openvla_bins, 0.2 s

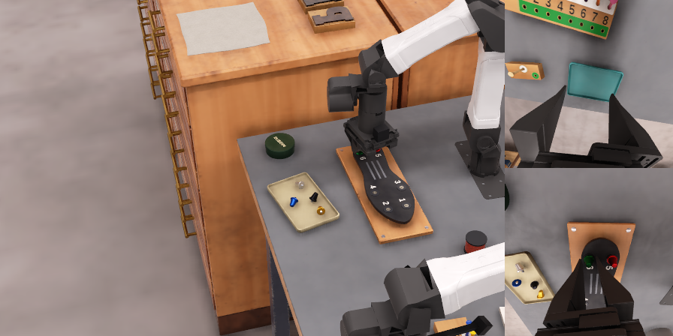R 240 -48 1887, 5 75 66, 90 -32 29, 24. L 275 350 1341, 5 73 69, 20 67 -72, 75. Camera 2048, -6 -75 -66

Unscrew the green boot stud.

131 128 129 131 170 161 83 128 128 128 128 128 128 255
